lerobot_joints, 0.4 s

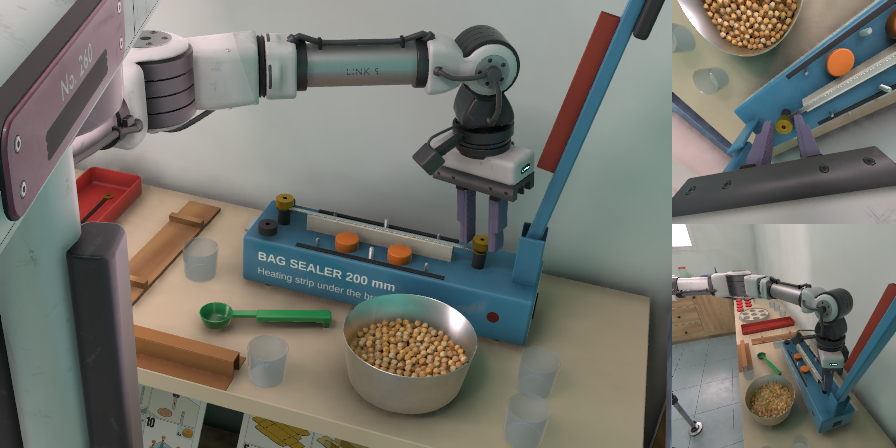R joints 12 89 87 69 -90 -85 137, 673 -485 114, -2 -13 -99, 61 78 -12, 29. Torso joints 607. Base. Camera -300 -310 710, 85 0 -52, 4 -100 7
{"j1.pos": 11.5, "j2.pos": 88.7, "j3.pos": 86.9, "j4.pos": 69.3, "j5.pos": -90.3, "j6.pos": -85.2, "j7.pos": 137.1, "grip.pos": 26, "t1.pos": 607.3, "forward.pos": 0.0, "left.pos": 0.0, "turn_left.pos": 0.0}

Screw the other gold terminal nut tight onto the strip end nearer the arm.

{"j1.pos": 11.3, "j2.pos": 87.6, "j3.pos": 86.8, "j4.pos": 69.4, "j5.pos": -89.6, "j6.pos": -84.6, "j7.pos": 87.9, "grip.pos": 26, "t1.pos": 616.5, "forward.pos": 0.0, "left.pos": 0.1, "turn_left.pos": 0.0}
